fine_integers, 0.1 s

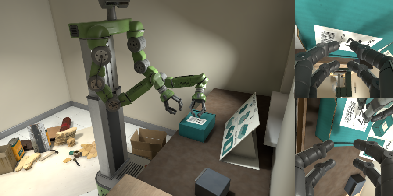R 471 12 175, 62 3 -78, 76 21 62, 30, tips 18 -23 146, 18 23 146, -18 23 146, -18 -23 147. L 578 90 124, 9 -66 -74, 99 12 1, 15, tips 19 16 147, 18 -15 147, -18 -14 147, -18 14 147. Base. Camera 868 -1073 768, -45 80 -40, 88 47 -5
47089,1154,17531,16043,20103,5976,2962,1845,-2255,14637,1842,2307,14627,-1842,2315,14628,-1842,-2300,14665,57779,8980,12423,16731,18754,-6269,1472,1917,1611,14725,1842,-1461,14712,-1842,-1404,14665,-1842,1380,14653,0,0,0

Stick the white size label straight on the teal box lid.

46998,-4429,18213,14889,21762,5317,2946,1844,-2255,14634,1842,2337,14635,-1842,2346,14636,-1842,-2259,14672,57647,8977,11224,16747,18756,-6377,1281,1877,1424,14634,1842,-1456,14717,-1842,-1410,14672,-1842,1415,14696,-17,6,1
